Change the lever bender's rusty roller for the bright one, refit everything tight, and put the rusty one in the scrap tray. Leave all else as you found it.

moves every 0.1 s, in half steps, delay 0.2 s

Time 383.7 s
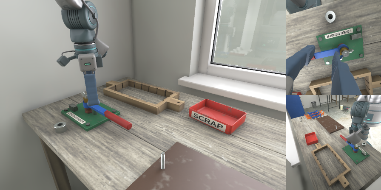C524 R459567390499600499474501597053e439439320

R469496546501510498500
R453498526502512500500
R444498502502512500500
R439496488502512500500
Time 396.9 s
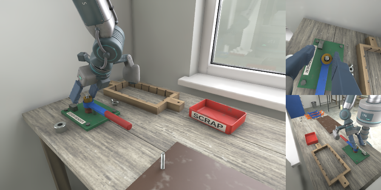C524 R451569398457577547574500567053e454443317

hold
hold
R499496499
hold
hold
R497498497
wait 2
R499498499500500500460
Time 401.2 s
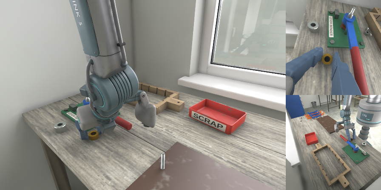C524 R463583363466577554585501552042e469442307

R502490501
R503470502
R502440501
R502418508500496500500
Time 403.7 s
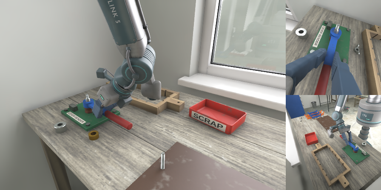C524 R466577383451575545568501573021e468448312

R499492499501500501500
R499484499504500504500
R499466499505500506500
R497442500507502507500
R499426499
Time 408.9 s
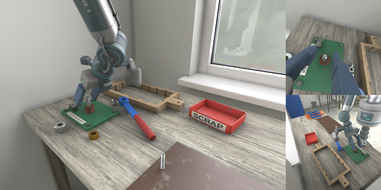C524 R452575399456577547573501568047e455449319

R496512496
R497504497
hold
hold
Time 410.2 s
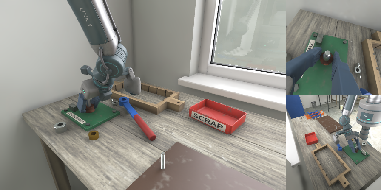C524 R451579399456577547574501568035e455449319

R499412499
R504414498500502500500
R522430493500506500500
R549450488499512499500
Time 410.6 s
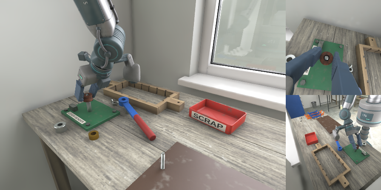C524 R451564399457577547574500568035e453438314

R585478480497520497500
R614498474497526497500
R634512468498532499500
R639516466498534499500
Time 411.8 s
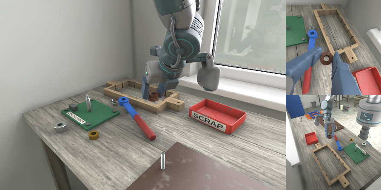C524 R517566384487577562598501519035e481445299

R507564497500504500500
R500554498500502500500
R496536497
R496518497
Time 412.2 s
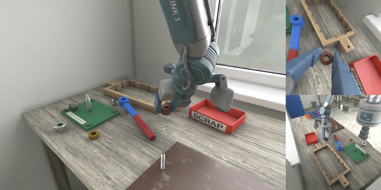C524 R523580382491577563599501514035e485455301

R496504497
hold
hold
hold
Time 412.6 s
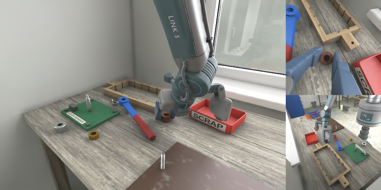C524 R523583382491577563599500514035e485457301

hold
hold
R496496499
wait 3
R496498499500500500513
hold
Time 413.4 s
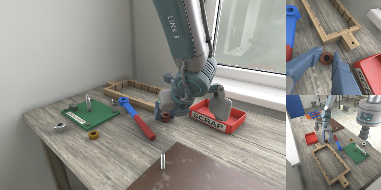C524 R523583382491577563599500514035e485457301

hold
hold
hold
hold
R498494498
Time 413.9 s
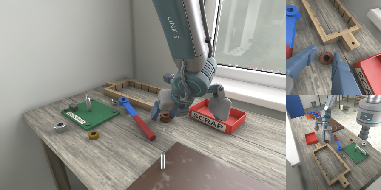C524 R522583382491577563599500514048e485458302

R502490498
R504472499
R502446500
R488428498500498500500
R466428495498494500500
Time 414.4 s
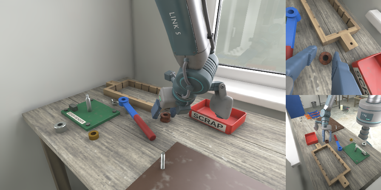C524 R523578382491577563599500514048e485454300

R438444493498488498500
R410462492496482497500
R384482490494476499500
R370492487494472499500
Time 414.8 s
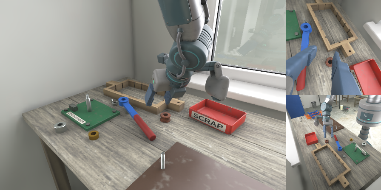C524 R510567381487578561597499522048e478442299

R363498486496472499500
R360498486498472499500
R359498485497470501500
R359498485497470501500
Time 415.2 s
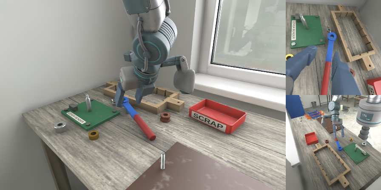C524 R487566379478580556592499538048e468434303

R361498485499470502500
R359498483499470502500
R362498484501472503500
R368496485501472503500
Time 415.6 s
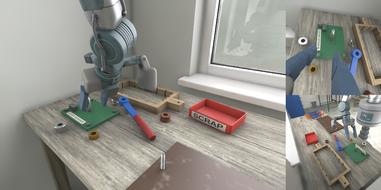C524 R459566377467580549583500556048e457430306

R390498487502478504500
R421498492503484503500
R457498494501490501500
R481496496
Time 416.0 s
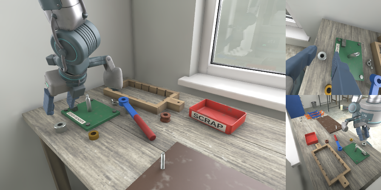C524 R437566375459580545573500568048e447428310

hold
R500498497
hold
hold
hold
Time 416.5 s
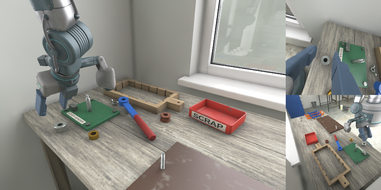C524 R435566374458579544572500570048e446428310

R501498499
hold
hold
R500498497
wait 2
R500506497
R499516499
R500534500
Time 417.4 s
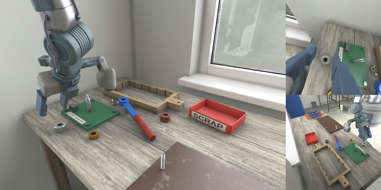C524 R435566374458579544572500570048e447428310

R499546501
R500554500
R499550499
R497540497
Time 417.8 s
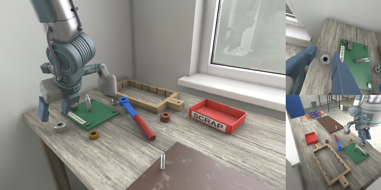C524 R435574375457579543572500570048e448435315

R496528496
R496516496
R497508497
R497502497
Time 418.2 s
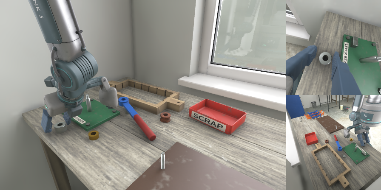C524 R434582375458579544572500569048e449441318

hold
R500498497
hold
hold
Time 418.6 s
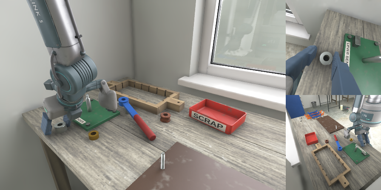C524 R434583374458579544572500569048e449441318

R499498499500500500460
R499498499500500500460
R499498499500500500460
hold
R500496497500500500465
hold
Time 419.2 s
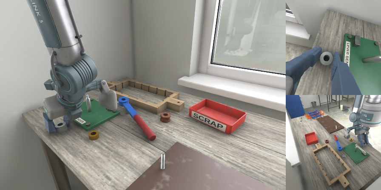C524 R434583374458579544572500569035e449441318

R500492497
R500482497
R499460499
R499436499
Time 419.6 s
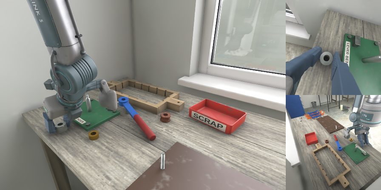C524 R434582374458579544572500569035e449440317

R501418501
R506416506
R514426520
R527442538
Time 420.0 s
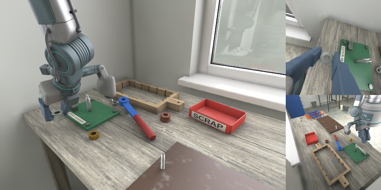C524 R435568375458580544572500569035e446429311

R540460556501502501500
R550474572
R555486576500504500500
R552492573
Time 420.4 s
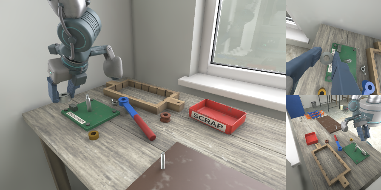C524 R442560385457579544572501569035e448428310

R542498557501504499500
R528500540
R515502519
R504500507
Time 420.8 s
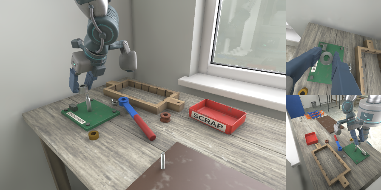C524 R451560398458580544573501568035e451435313

hold
hold
R500496497
hold
R500502497
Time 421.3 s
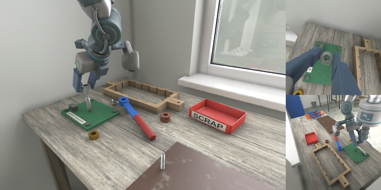C524 R452560399459579545574500568035e451436314

R499508499
R499518499
R499526499
R498532496
R500534497
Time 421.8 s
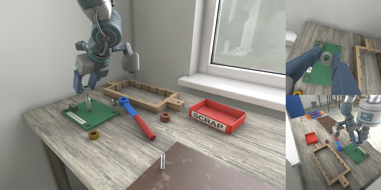C524 R452563399459580544574500568035e452438315

R500540497
R500548497
R500550497
R500546497
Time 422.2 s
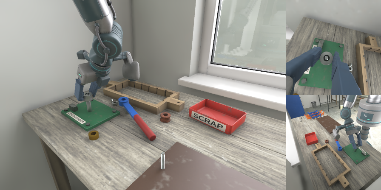C524 R451571399459579545574500568035e453445318

R500532497
R500516497
R500504497
hold
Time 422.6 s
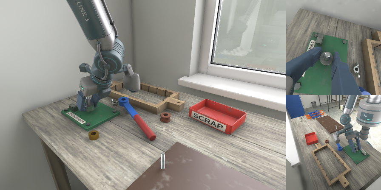C524 R451580399459579545574500568035e454450320

hold
hold
R500496497500500500513
hold
hold
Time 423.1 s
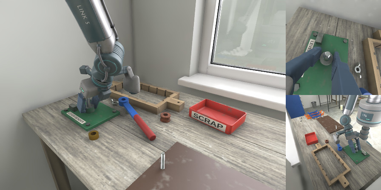C524 R451580399459579545574500568035e454450320

hold
R500496500
R501492501
R503472503
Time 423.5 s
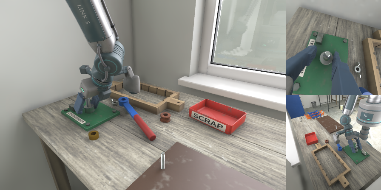C524 R452580399459579545574500568048e454450320

R501440501
R504416498
R507410495
R519422491501504501500
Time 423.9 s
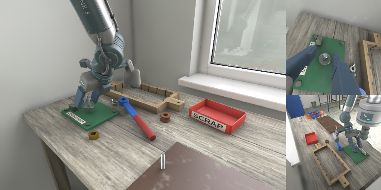C524 R452570399459579545574500567048e453443317

R538444486503508503500
R562470476506512505500
R586494468509516505500
R600512461509518505500
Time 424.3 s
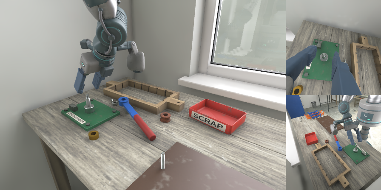C524 R459559397460578548577500564048e456435311

R605518460508520506500
R603518461510518507500
R601518462510518507500
R584516468508516505500
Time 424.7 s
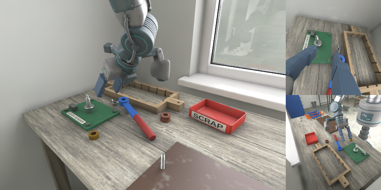C524 R480562389464573558585500553048e468439306

R560510477505512503500
R530504487503506502500
R512500495
hold
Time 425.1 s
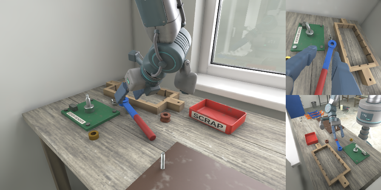C524 R493565384466569564589501546048e476443302

hold
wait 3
R496496500
R494496499
hold
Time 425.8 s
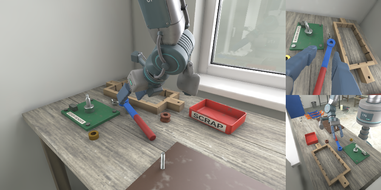C524 R494565384466569564589501546048e477443302

hold
hold
R497510501500500500488
R497526501
R496548500
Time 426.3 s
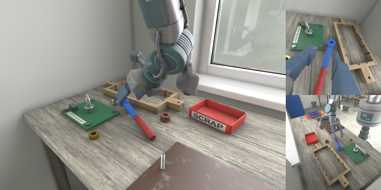C524 R493565384466569564589500546048e477443302

R496558498
R495558497
R495546497
R495528497
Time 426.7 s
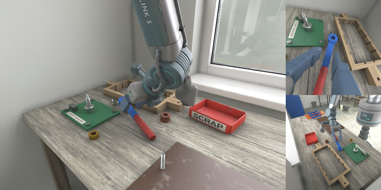C524 R493576384466569564589501546036e479452305

R493516496
hold
hold
R498498499
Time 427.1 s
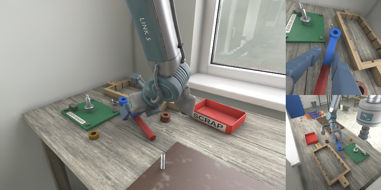C524 R492581384466569564589501546036e480455306

hold
hold
R498496499500500500464
hold
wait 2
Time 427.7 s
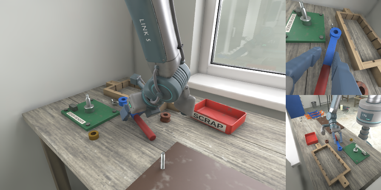C524 R492581384466569564589501546021e480455306

R496498498
hold
R496492498
R496482498
R496458498
R496428498501500498500
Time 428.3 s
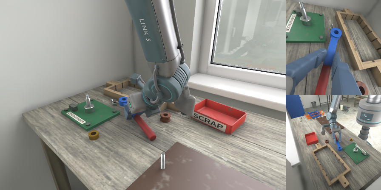C524 R492581384466569564589501546021e480454305

R489412499499496497500
R472420497497490496500
R447440497493482496500
R421460498490472492500
